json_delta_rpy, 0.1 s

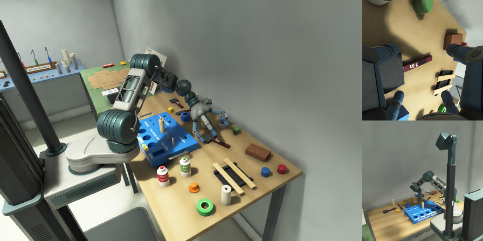R 629 -69 61, 23 -67 -71, -50 -71 50, 121, tips 0 -70 157, 70 0 157, 0 70 157, -70 0 157. Base. Camera 133 -776 676, 35 77 -53, 88 -46 -8

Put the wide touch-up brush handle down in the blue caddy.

{"arm": {"position": {"x": 0.1, "y": 0.3, "z": -4.6}}}
